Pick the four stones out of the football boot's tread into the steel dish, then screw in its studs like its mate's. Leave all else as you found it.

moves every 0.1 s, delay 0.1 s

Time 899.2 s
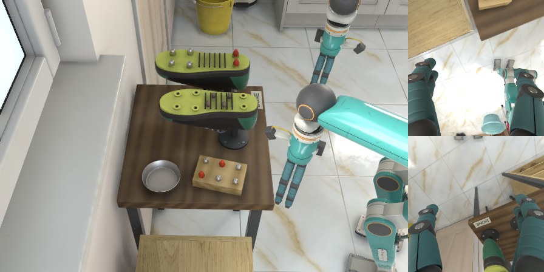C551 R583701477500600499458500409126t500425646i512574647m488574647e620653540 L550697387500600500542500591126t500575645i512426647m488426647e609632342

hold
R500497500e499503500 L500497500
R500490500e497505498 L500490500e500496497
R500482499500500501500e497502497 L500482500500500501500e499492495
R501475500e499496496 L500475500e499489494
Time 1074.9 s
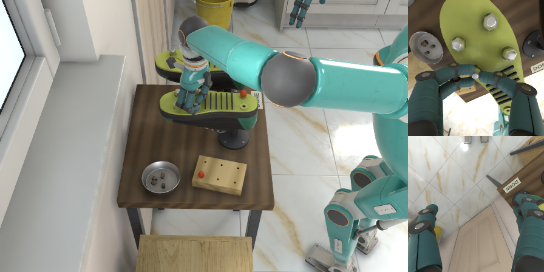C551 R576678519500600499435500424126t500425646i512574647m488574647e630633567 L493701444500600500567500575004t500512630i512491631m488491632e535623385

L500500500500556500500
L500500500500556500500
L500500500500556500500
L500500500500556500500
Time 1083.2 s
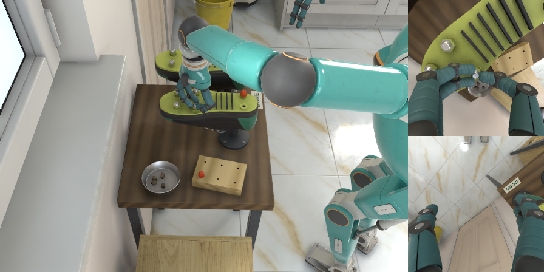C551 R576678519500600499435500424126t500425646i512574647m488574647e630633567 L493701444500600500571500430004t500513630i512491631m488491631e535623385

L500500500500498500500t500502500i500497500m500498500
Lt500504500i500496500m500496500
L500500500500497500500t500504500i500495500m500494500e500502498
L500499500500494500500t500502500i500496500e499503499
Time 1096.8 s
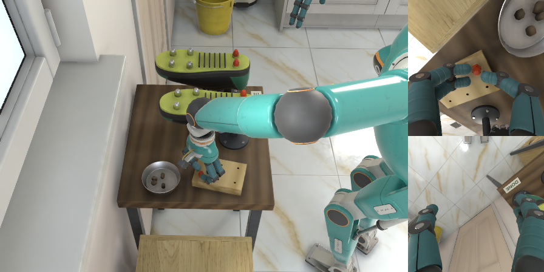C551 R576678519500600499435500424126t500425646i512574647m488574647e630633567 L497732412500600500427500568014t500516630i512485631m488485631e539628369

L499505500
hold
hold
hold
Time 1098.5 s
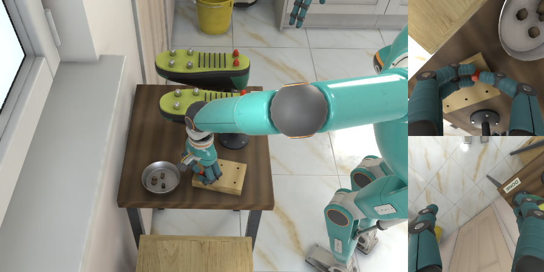C551 R576678519500600499435500424126t500425646i512574647m488574647e630633567 L497734412500600500427500568004t500513629i512491631m488491631e538628372

L500492500
L501488500
L500484500
L500486500
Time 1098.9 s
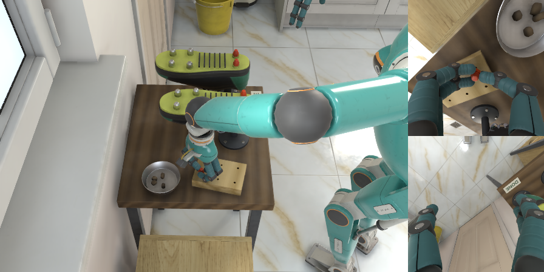C551 R576678519500600499435500424126t500425646i512574647m488574647e630633567 L497730412499600500427500568004t500513629i512491631m488491631e540628369

hold
hold
hold
L500487500500504500500
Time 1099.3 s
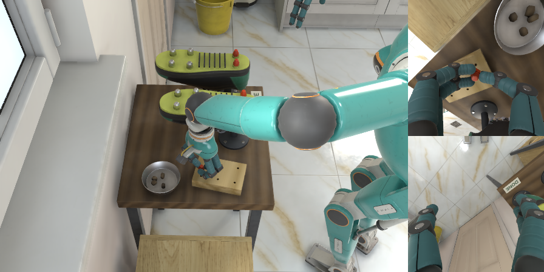C551 R576678519500600499435500424126t500425646i512574647m488574647e630633567 L497727412500600500427500568004t500513629i512491631m488491631e541628366

L500473500500510500500
L500461500500515500500
L500455500500519499500
L500452501500520499500
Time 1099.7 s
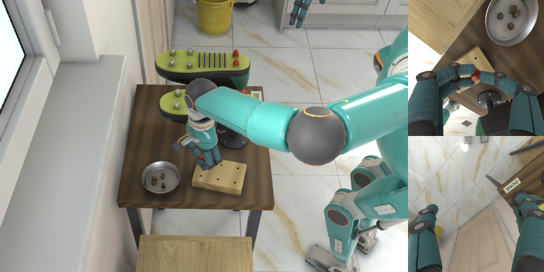C551 R576678519500600499435500424126t500425646i512574647m488574647e630633567 L497714412499600500439499579004t500513629i512491631m488491631e544631360

L501454502500520500500
L509460510499521500500
L518467520499521500500
L525481530500520500500
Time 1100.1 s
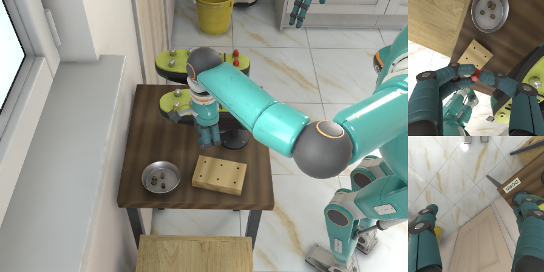C551 R576678519500600499435500424126t500425646i512574647m488574647e630633567 L500696415500600500467500594004t500513629i512491631m488491631e546634356

L530493534500520499500
L532499536500520499500
L532500536500520500500
L530500534501521500500
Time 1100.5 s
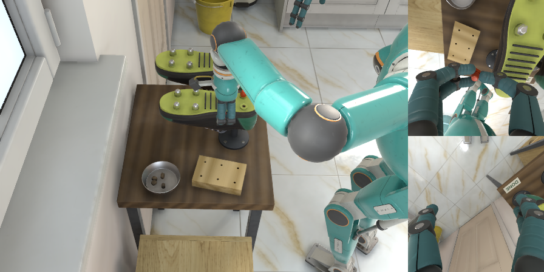C551 R576678519500600499435500424126t500425646i512574647m488574647e630633567 L513692429500600500496500600004t500513629i512491631m488491631e544629360

L529500532501521499500
L524502527500520499500e493487520
L519504521500519500500e495491516
L511507512501517500500
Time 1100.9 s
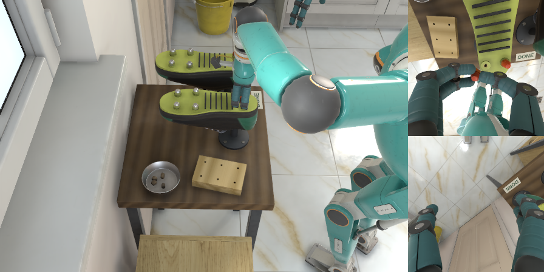C551 R576678519500600499435500424126t500425646i512574647m488574647e630633567 L524693442500600499527501596004t500513629i512491631m488491631e541622369

L505508506501513500500
L501506501
L500503500500502499500
Lt500493497m500508495
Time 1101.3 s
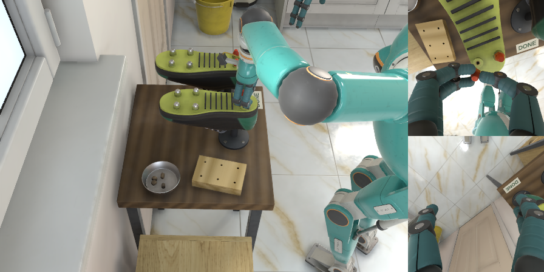C551 R576678519500600499435500424126t500425646i512574647m488574647e630633567 L526696444500600500541500591004t500513629i512491631m488491631e541620372

hold
hold
L498504502t500492496m500507496
L496509504
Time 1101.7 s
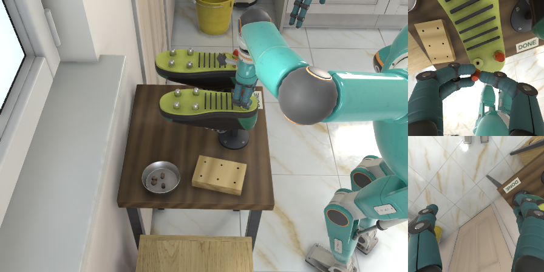C551 R576678519500600499435500424126t500425646i512574647m488574647e630633567 L526696444500600500542500591004t500513629i512491631m488491631e540620373

L497510503
L498508502
L500507501
L500505500500501501500
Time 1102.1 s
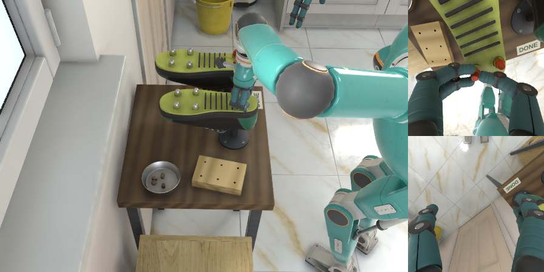C551 R576678519500600499435500424126t500425646i512574647m488574647e630633567 L525700446500600500542500591004t500513630i512491631m488491631e540620375

L500503500500508501500
L500501500500517500500
L500501500500528500500
L500500500500538500500
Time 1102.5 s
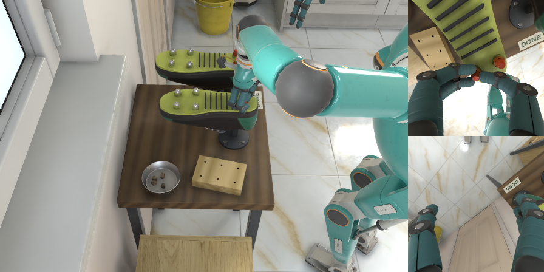C551 R576678519500600499435500424126t500425646i512574647m488574647e630633567 L525701446500600500557500582004t500513630i512492631m488491631e539620376

L500500500500547500500
L500500500500552500500
L500500500500555500500
L500500500500556499500e498506497
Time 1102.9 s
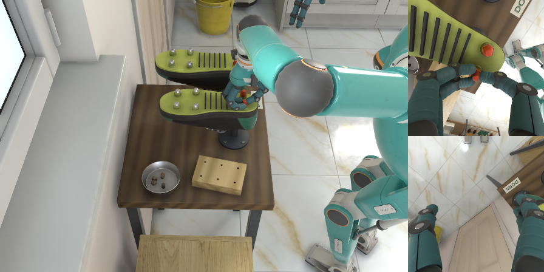C551 R576678519500600499435500424126t500425646i512574647m488574647e630633567 L525701446500600500597500526004t500513630i512492631m488491631e539620376

L500500499500556499500
L500501499501555500500
L500501499500550500500
L500500499500541500500
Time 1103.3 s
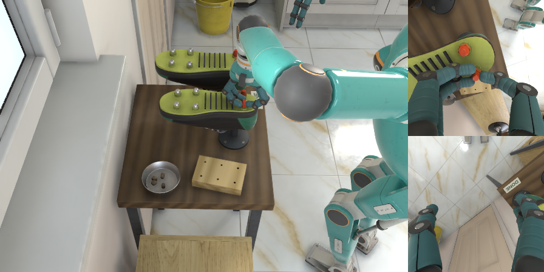C551 R576678519500600499435500424126t500425646i512574647m488574647e630633567 L525701446500600500585500447004t500513630i512492631m488491631e539621375

L500500499500525500500
hold
hold
hold
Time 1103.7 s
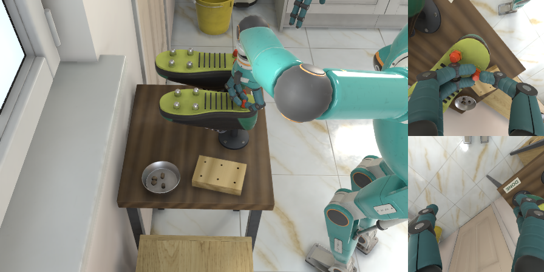C551 R576678519500600499435500424126t500425646i512574647m488574647e630633567 L525701446500600500565500424004t500513630i512492631m488491631e539621375

Lt500496498i500503498m500504498
Lt500501500i500501500m500501500
L500500500500498499500t500502500i500498500m500498500
Lt500503500i500497500m500497500
L500499500500498500500t500504500i500495500m500496500
L500496500m500496500
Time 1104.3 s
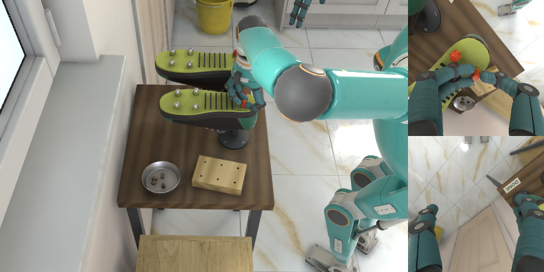C551 R576678519500600499435500424126t500425646i512574647m488574647e630633567 L526701446500600500566500425009t500515630i512490631m488489632e539621375

L500490500500498500500t500501500i500496500m500496500
L500484500500497500500m500497499
L500480500500497500500m500499499
L500481500500498500500t500499499
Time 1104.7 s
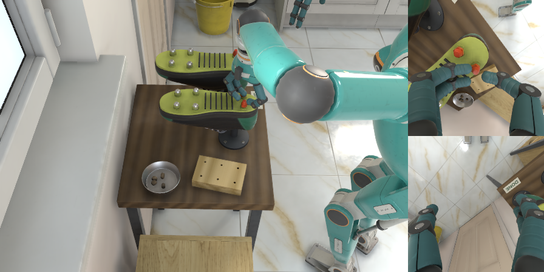C551 R576678519500600499435500424126t500425646i512574647m488574647e630633567 L526696445500600500569500428015t500517630i512485631m488485631e540621374

L500488500
Lt500499500
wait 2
Lt500502502i500498501m500498502
Lt500514512i500486511m500486512
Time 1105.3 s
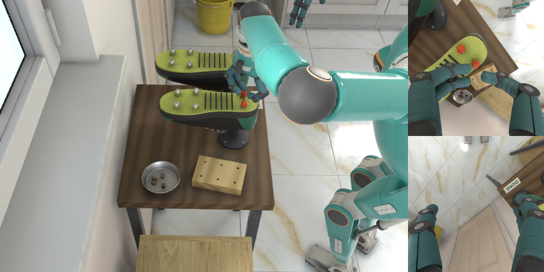C551 R576678519500600499435500424126t500425646i512574647m488574647e630633567 L526692445500600500570500428014t500516630i512485631m488485631e540620373

Lt500533517i500464517m500464517
Lt500548513i500452513m500452513
Lt500541505i500458504m500458504
Lt500525499
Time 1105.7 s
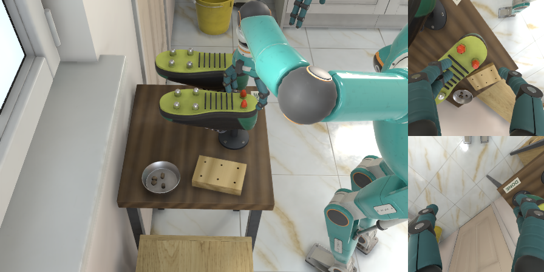C551 R576678519500600499435500424126t500425646i512574647m488574647e630633567 L526692445500600500570500428095t500556648i512444649m488444649e540620373

Lt500513498i500488498m500489498
Lt500506498
Lm500498499
L500500500500493500500t500492500i500509500m500508500
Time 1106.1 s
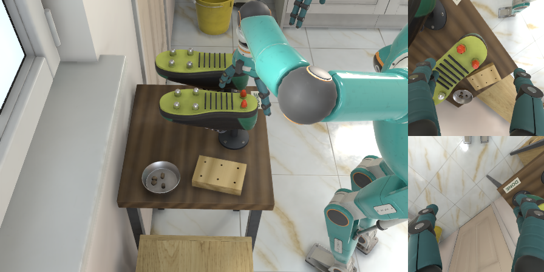C551 R576678519500600499435500424126t500425646i512574647m488574647e630633567 L526692445500600500570500428126t500575646i512426647m488427647e540620373

L500500501500481500500t500488500i500512500m500511500
L500500501500468500500t500489499i500511499m500511499
L500500501500456500500t500492499i500510499m500510499
L500500501500449500500t500494500i500511500m500511500
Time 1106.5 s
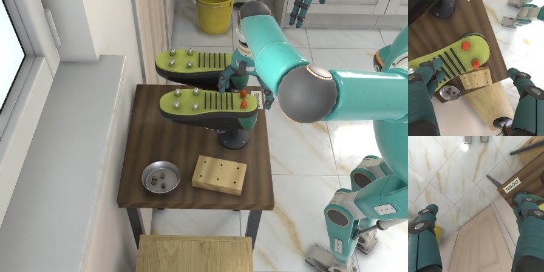C551 R576678519500600499435500424126t500425646i512574647m488574647e630633567 L526692446500600500590500456106t500563646i512439647m488439647e540620373

L500500501500447500500t500494500i500512500m500512500
L500500501500446500500t500494500i500512500m500512500
L499500501500446500500t500493500i500512500m500512500e499501502
L499500501500446500500t500492500i500512500m500512500
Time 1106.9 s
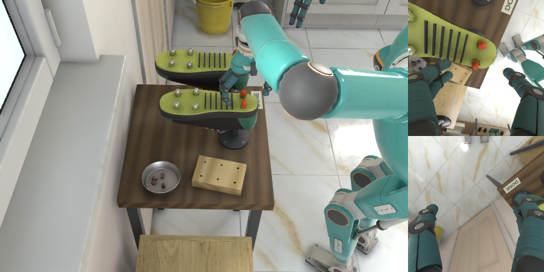C551 R576678519500600499435500424126t500425646i512574647m488574647e630633567 L526692446500600500594500533084t500555646i512453647m488453647e541619374

L499500501500446500500t500492500i500512500m500512500
L499499501500447500500t500491500i500512500m500512500
L499500500500446500500t500491500i500512500m500512500
L499500500500446500500t500491500i500512500m500512500
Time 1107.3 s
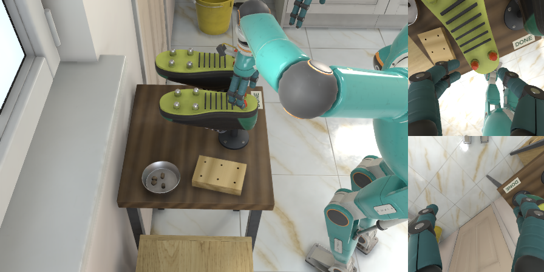C551 R576678519500600499435500424126t500425646i512574647m488574647e630633567 L525692446500600500542500591060t500545646i512467647m488468647e540619374

L499500500500447500500t500489500i500512500m500512500e499501501
L499500500500446500500t500488500i500511500m500510500
L499500499500446500500t500488500i500505500m500505500
L499500500500446500500t500487500i500504500m500504500
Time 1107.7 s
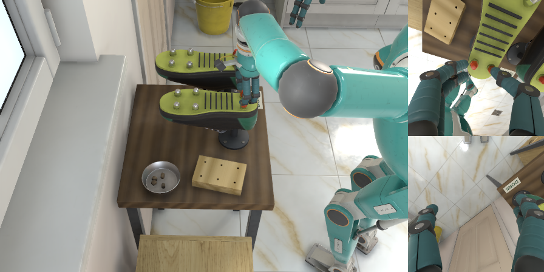C551 R576678519500600499435500424126t500425646i512574647m488574647e630633567 L525692446500600500465500594033t500532646i512481647m488481647e540618374

L499500499500446500500i500501500m500501500
L499500499500446500500t500497499i500505499m500505499
L500500499500446500500t500496500i500501500m500501500
L501501499500447500500t500496499i500502499m500502499e500501499
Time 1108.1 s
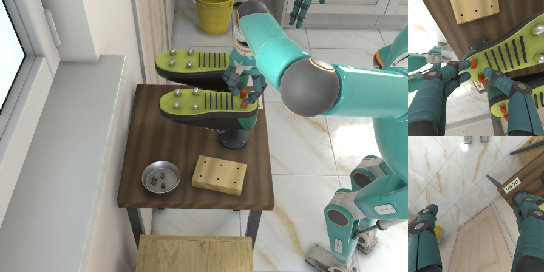C551 R576678519500600499435500424126t500425646i512574647m488574647e630633567 L524692446500600500408499540020t500522645i512484646m488484646e541618374

L501502499500446500500t500492497i500504498m500504498
L500504498500446499500t500498500i500499500m500499500
L500505499500447500500i500498501
L501507499500446500500
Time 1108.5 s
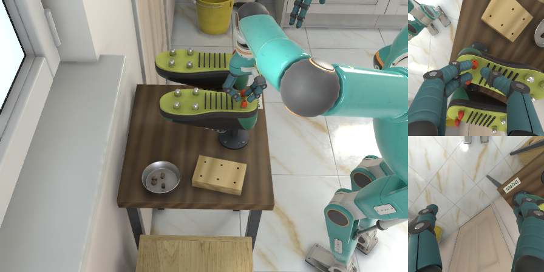C551 R576678519500600499435500424126t500425646i512574647m488574647e630633567 L524693445500600500407500462014t500516644i512485646m488486646e541618374

L502509499500446500500e499501501
L502509499500452500500e499502501
L502508499500461500500e499501501
L501506500500474500500
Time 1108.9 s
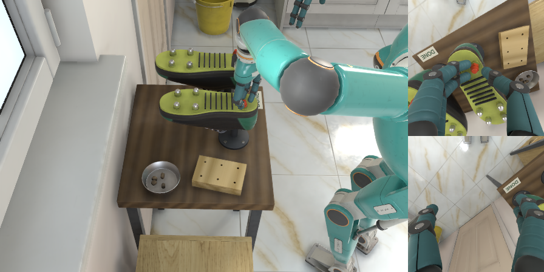C551 R576678519500600499435500424126t500425646i512574647m488574647e630633567 L525697445500600500457500410016t500518645i512484646m488484646e541617375

L500503500
L500502500500497500500
L500501500
hold
